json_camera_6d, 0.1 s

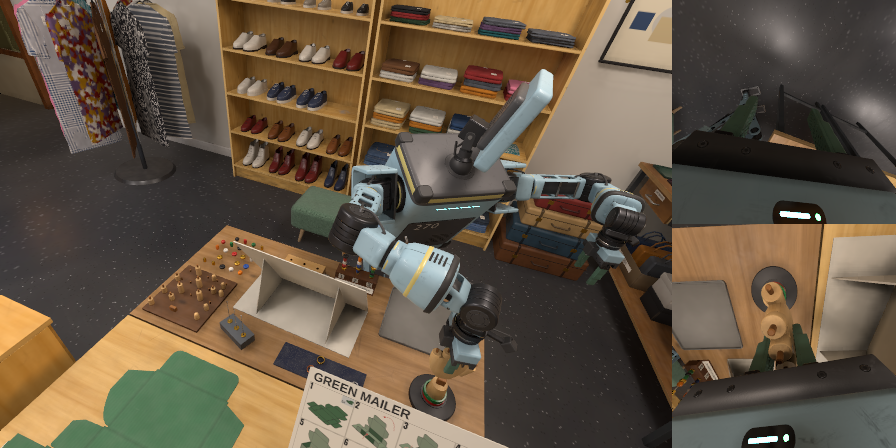R 267 327 774, -10 79 61, -16 59 -79, 25. L 813 157 1067, -10 80 60, -12 59 -80, 71. Base. Camera 1703, 10 -79 -60
{"right": {"position": [0.267, 0.327, 0.774], "rotation": [0.982, 0.176, -0.066, -0.158, 0.590, -0.792], "gripper": 0.025}, "left": {"position": [0.813, 0.157, 1.067], "rotation": [0.989, 0.146, -0.036, -0.116, 0.587, -0.801], "gripper": 0.071}, "base": [0.000, 0.000, 0.000]}

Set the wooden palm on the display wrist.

{"right": {"position": [0.276, 0.329, 0.794], "rotation": [0.969, 0.216, -0.121, -0.226, 0.576, -0.785], "gripper": 0.000}, "left": {"position": [0.813, 0.157, 1.067], "rotation": [0.989, 0.146, -0.036, -0.116, 0.587, -0.801], "gripper": 0.071}, "base": [0.000, 0.000, 0.000]}
